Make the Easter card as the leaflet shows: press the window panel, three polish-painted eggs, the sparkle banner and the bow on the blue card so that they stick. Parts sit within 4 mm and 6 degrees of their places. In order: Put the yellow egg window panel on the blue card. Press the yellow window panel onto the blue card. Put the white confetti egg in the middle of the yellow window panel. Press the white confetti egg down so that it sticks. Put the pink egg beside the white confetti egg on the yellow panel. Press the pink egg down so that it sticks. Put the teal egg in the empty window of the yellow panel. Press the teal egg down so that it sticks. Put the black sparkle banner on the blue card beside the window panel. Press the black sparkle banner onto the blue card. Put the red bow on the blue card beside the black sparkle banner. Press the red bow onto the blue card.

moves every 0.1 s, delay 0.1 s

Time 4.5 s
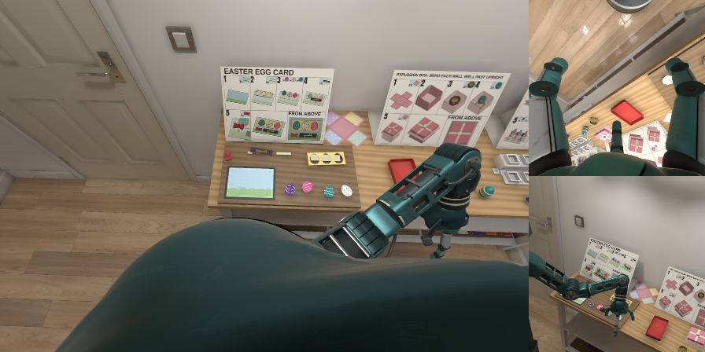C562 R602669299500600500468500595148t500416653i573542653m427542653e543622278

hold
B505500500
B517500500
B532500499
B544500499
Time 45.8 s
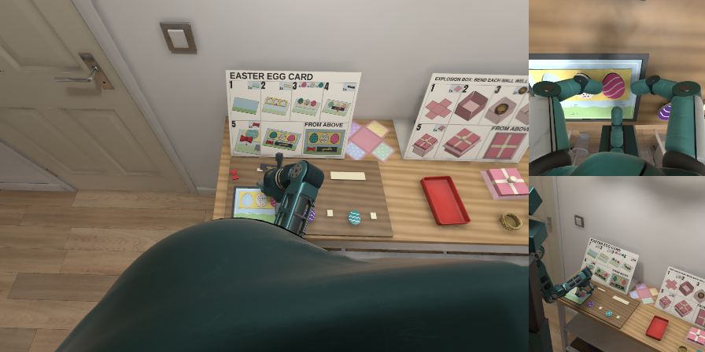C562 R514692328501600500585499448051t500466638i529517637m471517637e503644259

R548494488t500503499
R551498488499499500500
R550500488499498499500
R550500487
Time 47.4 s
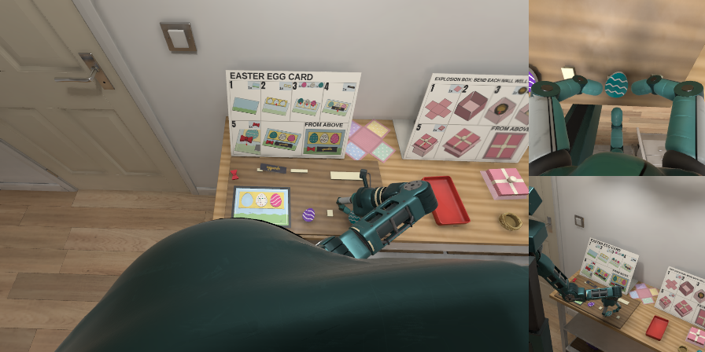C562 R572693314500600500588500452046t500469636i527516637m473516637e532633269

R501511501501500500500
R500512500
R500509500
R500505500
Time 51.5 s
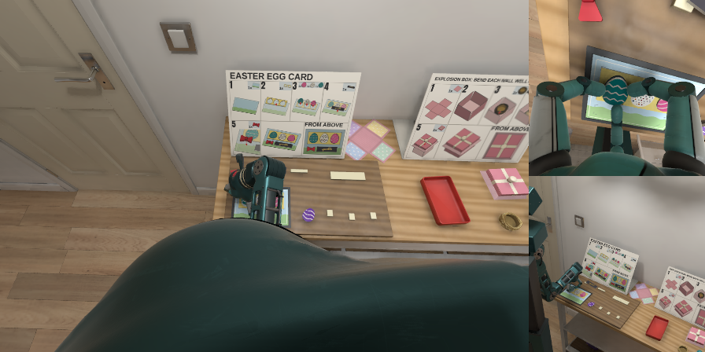C562 R485697330500600500596500472035t500473636i522513636m478512636e496645260

R499505499500502500500
R500505499
R500504500t500503498i497497498m502498499
R500503500i497497498m502498499
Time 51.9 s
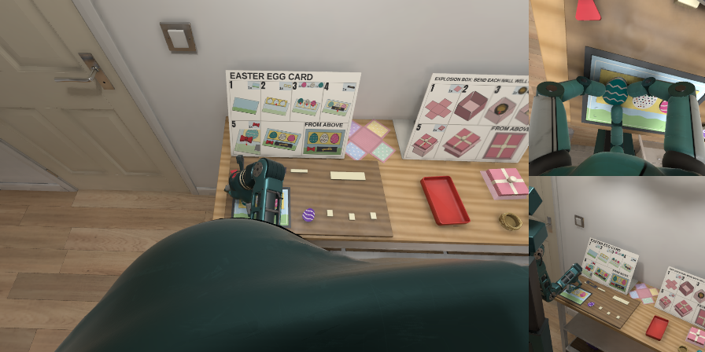C562 R485698330500600500595500470035t500473636i522513636m478512636e496645259

Ri497497498m502498499
R500501500i497497498m502498499
Ri497497498m502498499
Ri497497498m502498499
Ri497497498m502498499
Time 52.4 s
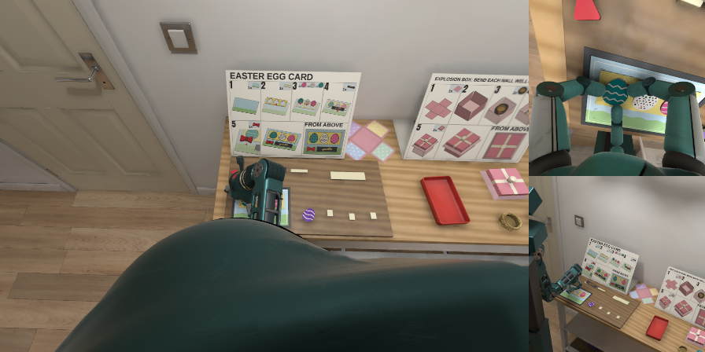C562 R485699330500600500595500470035t500473636i522513636m478512636e496645259

Ri497497498m502498499
Ri497497498m502498499
R501500500t500502499i498497498m501498499
R501499500t500501500i499499500m501499500
Rt500499500i501500500m499500500
R500497500t500498500i501501500m499501500
R500496500t500502500i499499500m501499500
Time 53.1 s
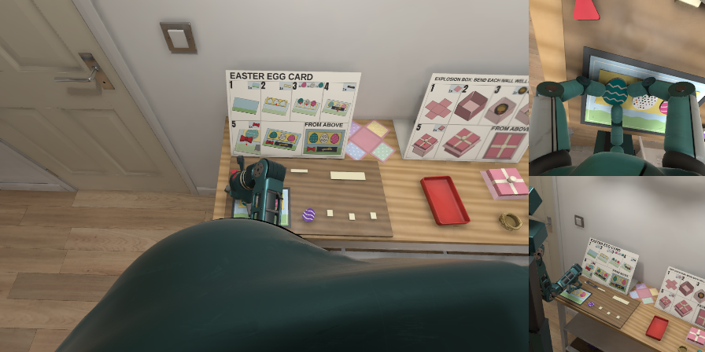C562 R485699330500600500595500470035t500473636i522513636m478512636e496645259

R499497500t500504499i496498498m504498498
R499498501
Rt500504500i497498500m503498500
R499499500t500504501i497498501m503498501
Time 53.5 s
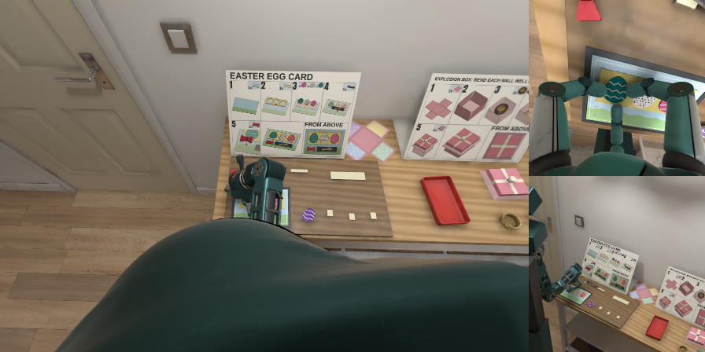C562 R485698330500600500595500470030t500475636i519511635m481511635e496645259

R499500500
Rt500503501i497498501m503498501
R499501501t500501500i500500501m500500501
Rt500501499i497498499m503498499
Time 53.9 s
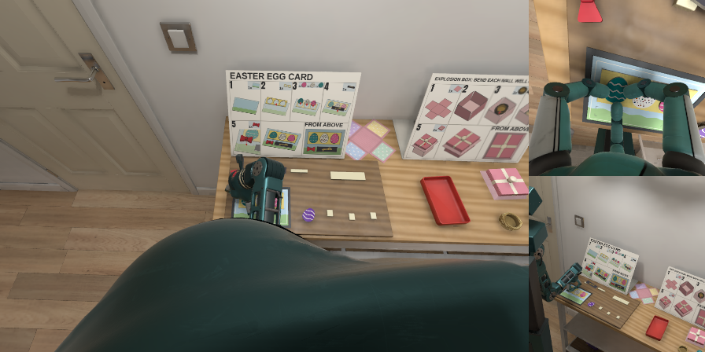C562 R485698330500600500595500470023t500480637i517510636m484509636e496645259

R499502500t500502500i499499500m501499500
R500503500t500501500i498499499m502499499
R500505500t500502499i497498498m503498498
R500506500t500501500i500500501m499500500
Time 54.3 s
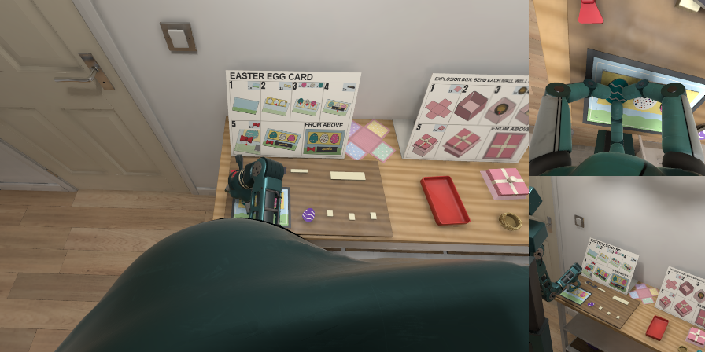C562 R484699330500600500595500470018t500481636i515508636m486508636e496645259

Ri501501501
Rm498501502
Rt500500502m498501502
Ri503502502
R501504499t500500502m498501502
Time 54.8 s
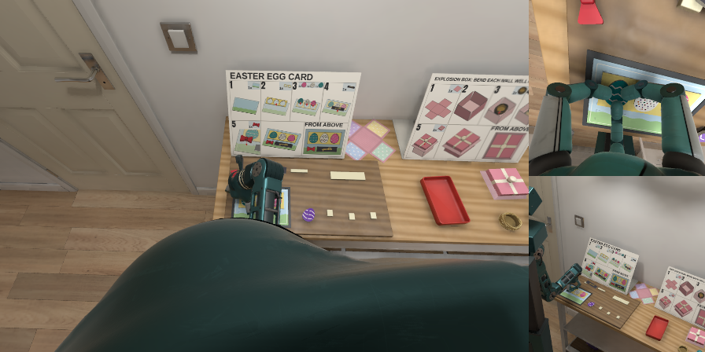C562 R484699331500600501595500470017t500483636i514508636m486508635e496645260

Ri503502502m498501502
hold
Ri503501503m497502503
R501503499t500496503i505503503m494503503
R501495500t500489502i511507502m488507502
R502486501t500482503i516509501m483510501
R507480508500495500500t500487501i511507500m489506500
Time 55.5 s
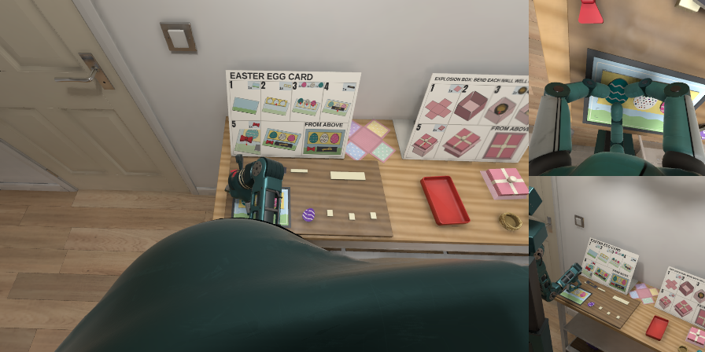C562 R484697331500600500595500470032t500477638i521512638m479512638e496645260

R512480514500488500500t500496499i503502499m497502499
R517486520500484500500t500502498i498499499m502499499
R521492525500483500500
R522496528500482500500
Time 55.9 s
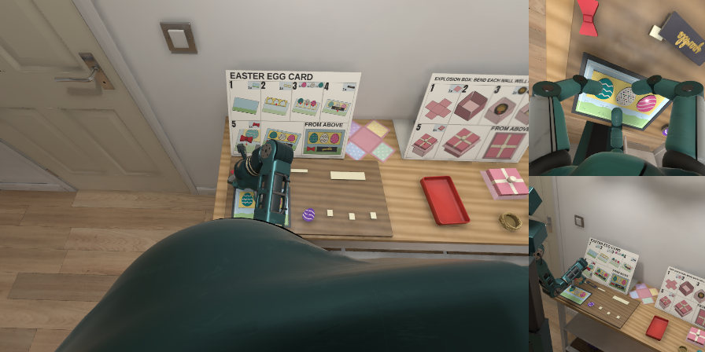C562 R492690339500600501600500491045t500470637i527515637m473516637e499641272

R522498528500481500500
R523500527499482500500
R523501527500482500500
R522503527500482499500
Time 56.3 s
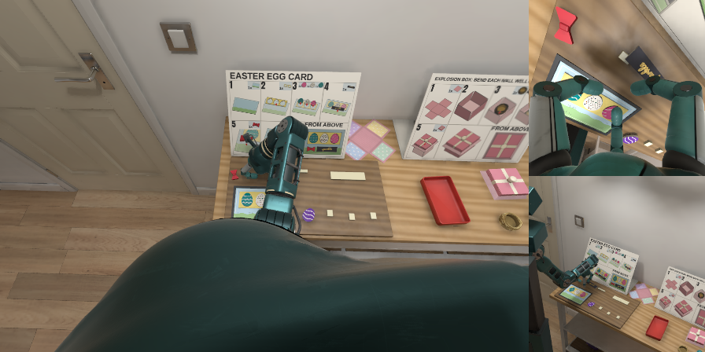C562 R501690351499600500598500519044t500470637i526515637m474515636e505632290

R520507525500483499500
R513510516500488500500
R506512507500493500500
R502509502
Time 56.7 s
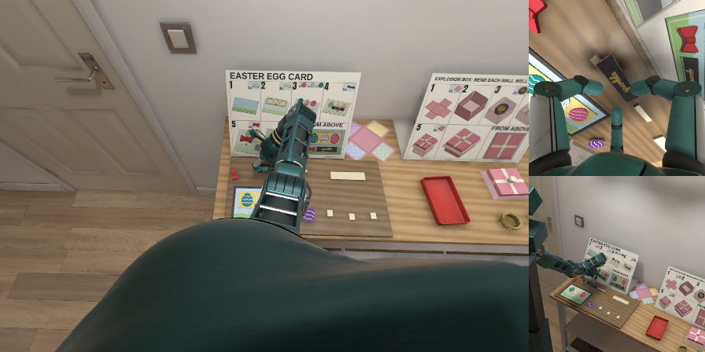C562 R507694358500600500593500537044t500470637i526515637m474515636e509621302

hold
hold
hold
R500505500501499504500
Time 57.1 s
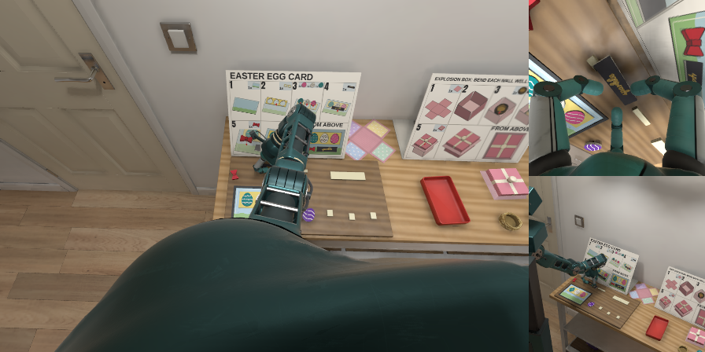C562 R508695359500600500593500538044t500470637i526515637m474515636e509620303

R500509499502499508500
R500510499501500507500
R500509500501500504500
hold
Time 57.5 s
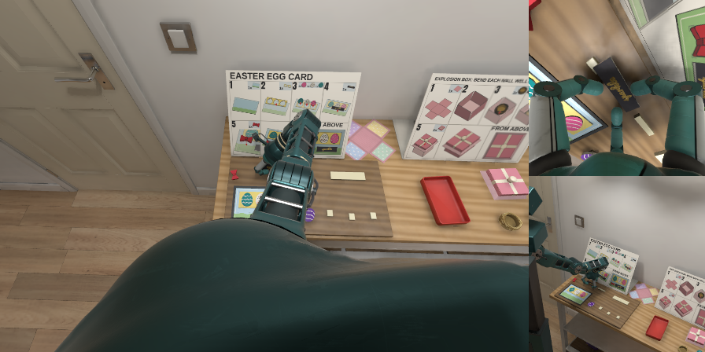C562 R507699359491600502592508538044t500470637i526515637m474515636e512617306

R500501500
hold
Ri497499500m502499500
Rt500505500i493496500m507496500
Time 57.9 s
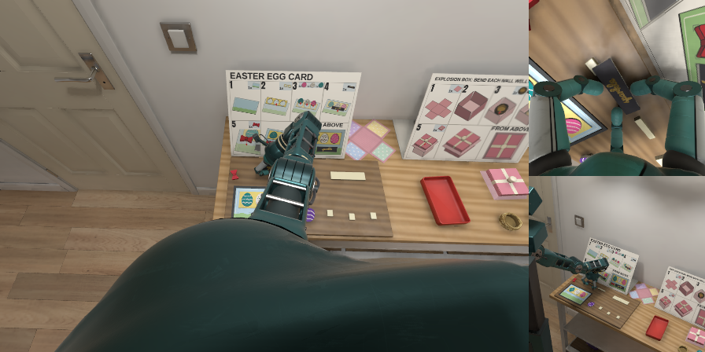C562 R507699359491600502592508539043t500470637i526515637m474515636e512617306

Rt500509500i490494500m510494500
Rt500506500i496498500m505497500
Rt500502498i498499498m502499498
Ri497498496
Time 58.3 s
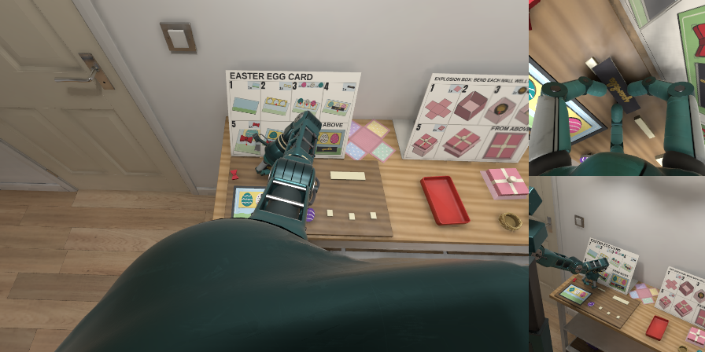C562 R507699359491600502592508539034t500475637i523513638m479512637e512617306

hold
hold
hold
R500492500i498499499m500500499
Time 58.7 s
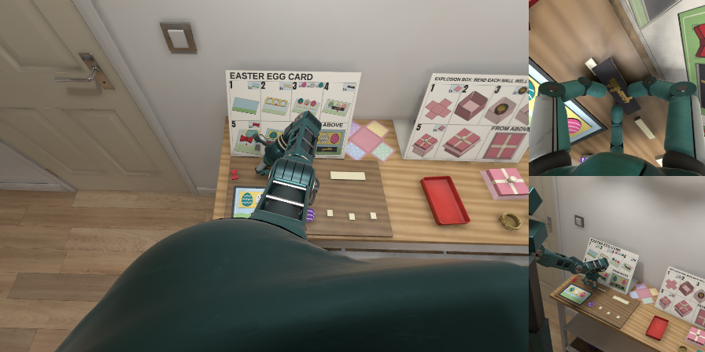C562 R507699359491600502592508539034t500475636i523513636m479512636e512617306

R500483500500498500500
R500483499500492500500
R499488498500486500500
R499491499499483500500i497498499
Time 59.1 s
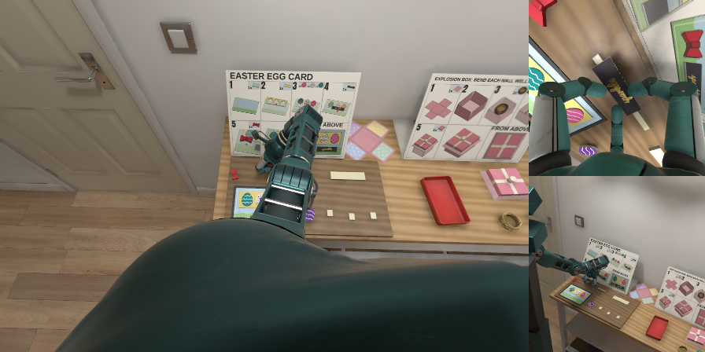C562 R507693358491600502587507549034t500475636i523513636m479512635e511618305

R499491498497482501500i498499499
R499491496496482502500
R499492495496483501500
R499493495495487494500t500501500i497498499m501499500
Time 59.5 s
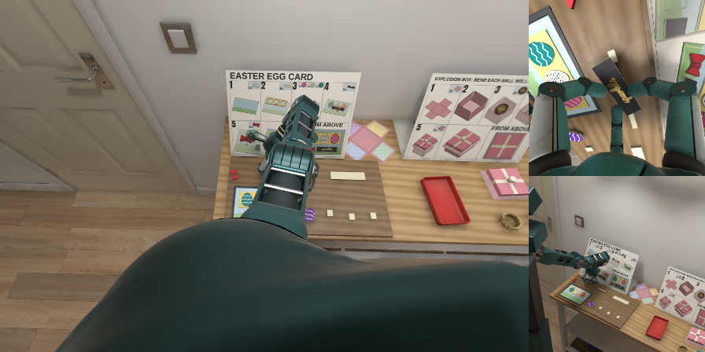C562 R507689356489599494571512570034t500475636i523513636m479512635e511608313

R498494495494492487500
R497497496494494483500
R496498497495495482500
R497498497496494482500
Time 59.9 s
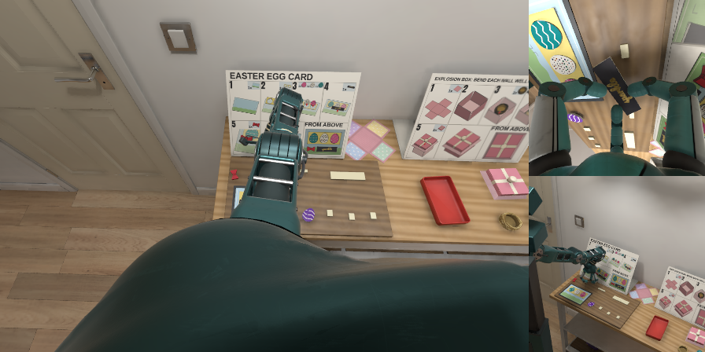C562 R507688355509599487565504576034t500475636i522513636m479512635e506606315

R497499496496494482500
R498499496497493482500
R497498495498492483500
R497499494498492483500
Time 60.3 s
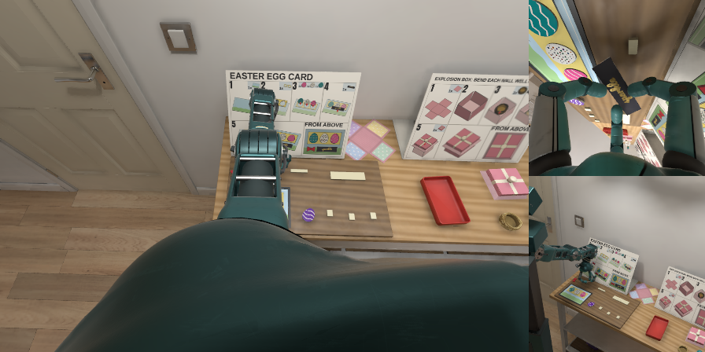C562 R506687353537592484556491582034t500475636i522513636m479512635e496606316

R497499495499492484500
R498500497499495490500
hold
hold
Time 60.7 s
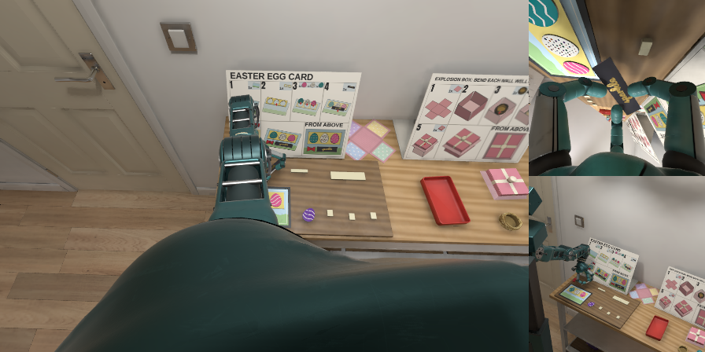C562 R506686352555583487546483587033t500475636i522513636m479512635e488607315

R501500500
hold
hold
R499500499
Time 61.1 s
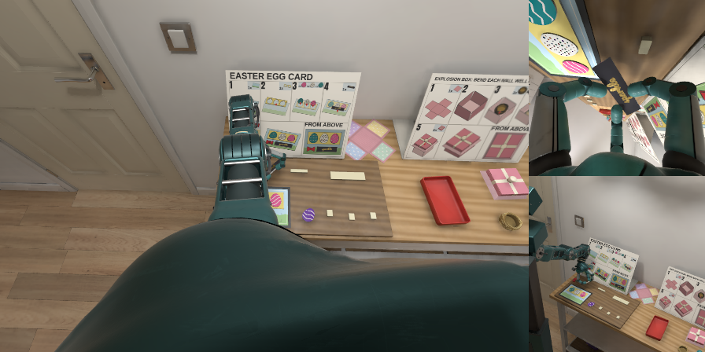C562 R506686352554583487547483587033t500475636i523513636m479512635e488607315

hold
hold
hold
R499499498498496496500
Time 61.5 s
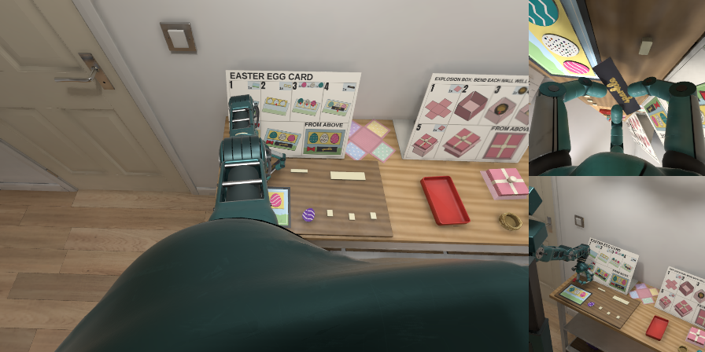C562 R506686351554583487547483587033t500475636i523513636m479512635e488608314

R498498496497492493500
R497499495499492488500
R497500493501492484500
R496500493502492483500
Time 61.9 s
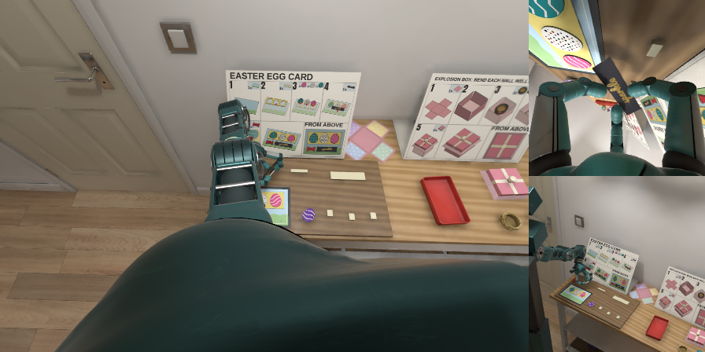C562 R506686350566574491535480591033t500475636i523513636m479512635e484609313

R496501492502492483500
R497501492502491484500
R497501491501490484500
R497501490501489485500
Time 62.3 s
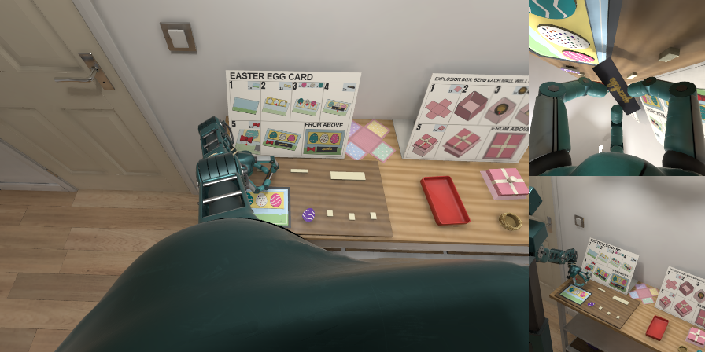C562 R505686346585553504514470594033t500475636i523513636m479512635e475616306

R496501491501488485500
R497502489500487485500
R497501490500487486500
R497502489500487486500
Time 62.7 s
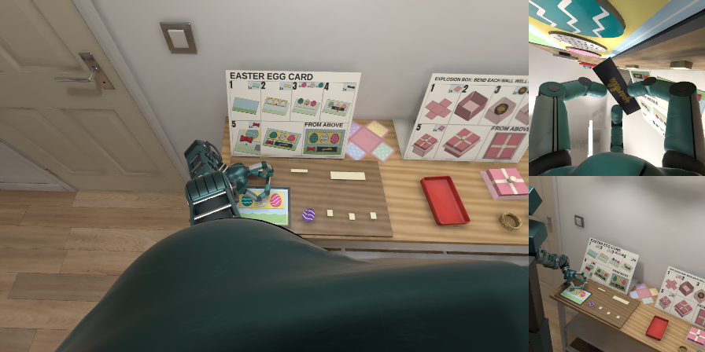C562 R504686342592533522489469594033t500475636i523513636m479512635e471623297

R497501490500487486500
R499505485500486485500
R502507479500484481500
R499500500500500500500t500501499i496498498m502499499
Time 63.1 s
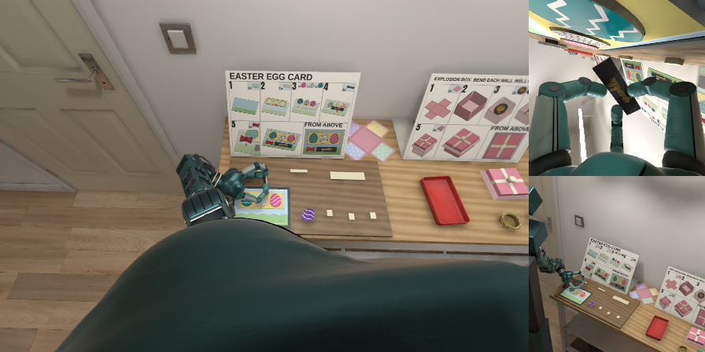C562 R500684344590527533476468592033t500475636i523513636m479512635e469626293

R499494504504499495500t500502499
hold
R501495502i495497498
hold
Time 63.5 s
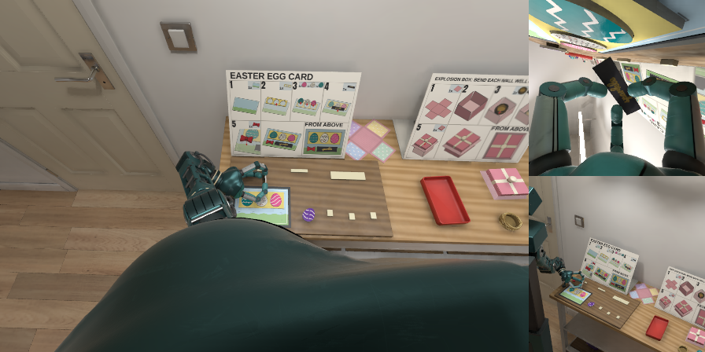C562 R500684344590529531478469592033t500476636i523513636m479512635e470627292

Rt500501500i496498499m501499500
R502500499i496497498
R501501501i496498498
hold
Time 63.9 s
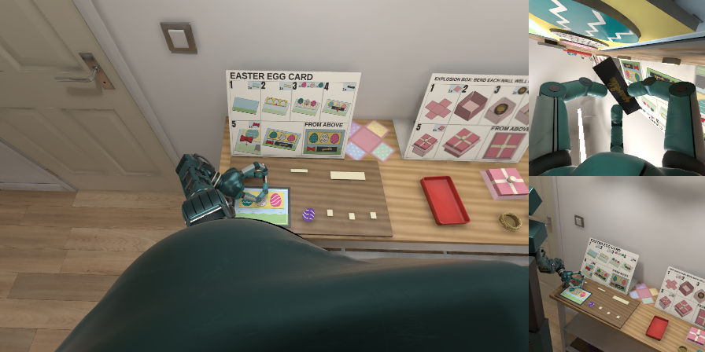C562 R500684344590527533476468592033t500476636i523513637m479512636e469626293

Rm502499499
R500496506500500499500i495497497
R499490515498498499500
R498482527496495500500i496498498m501499500
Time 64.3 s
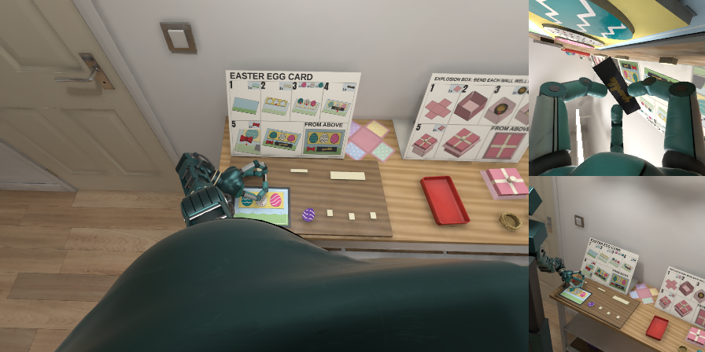C562 R500683346590528534475470592033t500476636i523513637m479512636e469625294

R498478535493492500500
R498481535490490501500e494471526
R499488530487488501500e498480518
R500495523486487501500e503496504
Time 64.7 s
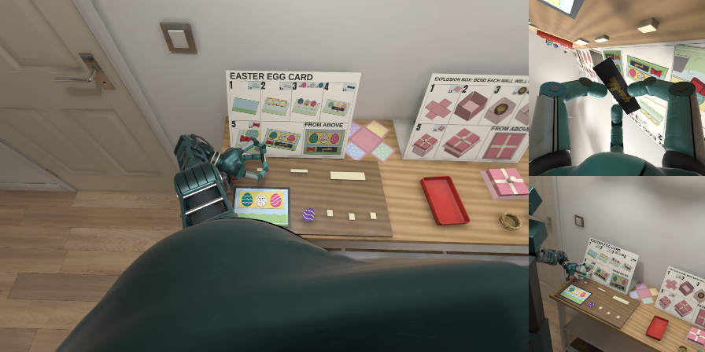C562 R499675362583535542461484591033t500476636i523513637m479512636e467615304

R500501517487487500500
R500504510487487500500
R499505506486487500500
R500506501486487499500
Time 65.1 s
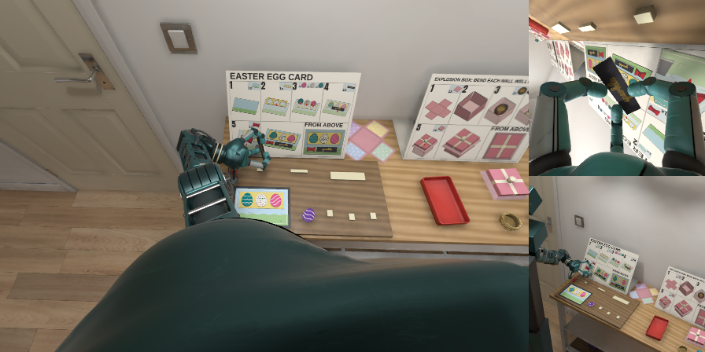C562 R499677367574546549444502583033t500476636i523513637m479512636e470619300

R500505498487487499500
R501505493487487500500
R501504490487487500500
R501502492491491500500
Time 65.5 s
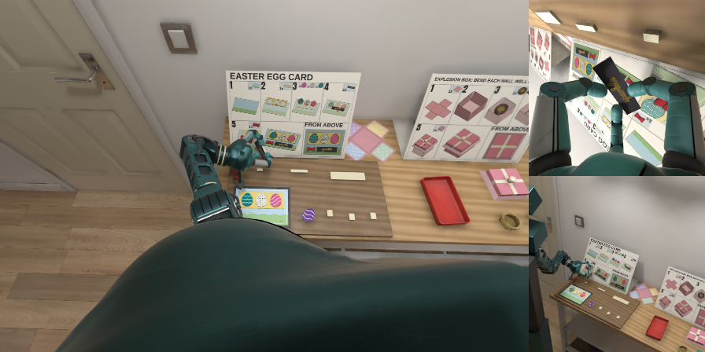C562 R499679365564556553429517568033t500476636i523513637m479512636e475630289

R500500497496497499500
hold
R499501501500500500500
R500501500
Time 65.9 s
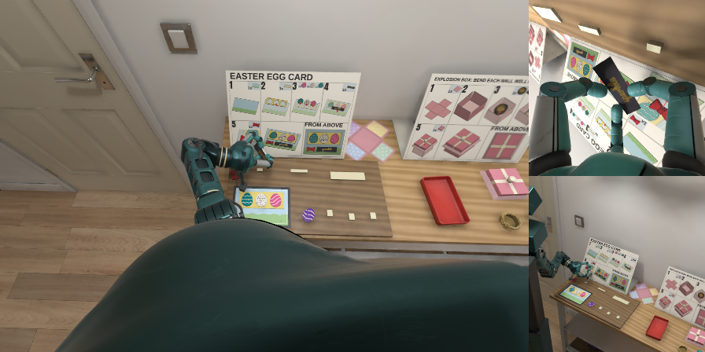C562 R499679365563557552427520565033t500476636i523513637m479512636e475631288

hold
hold
hold
R500502495494495502500
